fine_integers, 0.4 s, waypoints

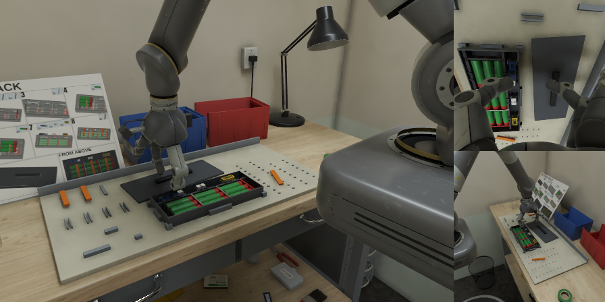R 563 165 65, 7 -1 -100, 99 -12 7, 57, tips 0 -41 165, 30 124 157, 0 40 168, -30 124 157. Base. Camera -79 515 436, 71 -59 -39, -64 -77 1
56327,16478,6520,23103,20407,706,5748,0,-4093,16483,3034,12435,15725,0,3984,16835,-3034,12393,15740,0,0,0

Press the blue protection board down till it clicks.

57182,16838,5999,23238,20343,723,5910,0,-4239,16620,3034,12443,15716,0,4044,16867,-3034,12404,15723,22,1,2
